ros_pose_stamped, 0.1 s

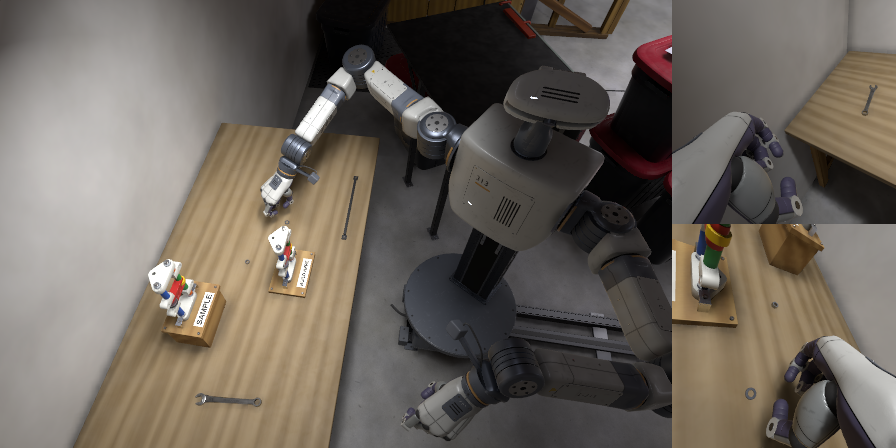R 400 -539 44, 0 0 -100, 99 -12 0, 12, tips 17 28 106, 18 66 107, 7 44 74, -10 40 66, -21 39 59. L 632 138 278, 2 -36 -93, -100 4 -4, 14, tips 17 -26 107, 17 -68 108, 6 -43 74, -10 -40 66, -22 -39 60. Base. Camera 840 169 1157, -39 -40 -83, -68 73 -4
right_pose: {position: {x: 0.4001, y: -0.5389, z: 0.0443}, orientation: {x: 0.749, y: 0.663, z: -0.002, w: 0.001}}
right_gripper: {position: 0.0115}
right_thumb: {thumb_x: 0.0174, thumb_y: 0.0284, thumb_z: 0.1062}
right_index: {index_x: 0.0176, index_y: 0.0661, index_z: 0.1073}
right_middle: {middle_x: 0.0067, middle_y: 0.0437, middle_z: 0.0736}
right_ring: {ring_x: -0.0096, ring_y: 0.0401, ring_z: 0.0658}
right_little: {little_x: -0.0215, little_y: 0.0395, little_z: 0.0593}
left_pose: {position: {x: 0.6322, y: 0.1383, z: 0.2781}, orientation: {x: 0.679, y: -0.711, z: 0.141, w: 0.120}}
left_gripper: {position: 0.0141}
left_thumb: {thumb_x: 0.0174, thumb_y: -0.0265, thumb_z: 0.1067}
left_index: {index_x: 0.0172, index_y: -0.0676, index_z: 0.1078}
left_middle: {middle_x: 0.0064, middle_y: -0.0434, middle_z: 0.0740}
left_ring: {ring_x: -0.0101, ring_y: -0.0399, ring_z: 0.0662}
left_little: {little_x: -0.0217, little_y: -0.0388, little_z: 0.0597}
base: {forward: 0.0000, left: 0.0000, turn_left: 0.000}

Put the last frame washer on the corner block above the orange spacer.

right_pose: {position: {x: 0.4004, y: -0.5376, z: 0.0422}, orientation: {x: 0.749, y: 0.663, z: -0.002, w: 0.001}}
right_gripper: {position: 0.0117}
right_thumb: {thumb_x: 0.0174, thumb_y: 0.0285, thumb_z: 0.1063}
right_middle: {middle_x: 0.0066, middle_y: 0.0438, middle_z: 0.0735}
right_ring: {ring_x: -0.0096, ring_y: 0.0395, ring_z: 0.0650}
right_little: {little_x: -0.0210, little_y: 0.0394, little_z: 0.0591}
left_pose: {position: {x: 0.6322, y: 0.1382, z: 0.2780}, orientation: {x: 0.679, y: -0.711, z: 0.141, w: 0.120}}
left_thumb: {thumb_x: 0.0172, thumb_y: -0.0260, thumb_z: 0.1065}
left_index: {index_x: 0.0171, index_y: -0.0677, index_z: 0.1075}
left_middle: {middle_x: 0.0064, middle_y: -0.0435, middle_z: 0.0742}
left_ring: {ring_x: -0.0102, ring_y: -0.0398, ring_z: 0.0662}
left_little: {little_x: -0.0214, little_y: -0.0388, little_z: 0.0597}
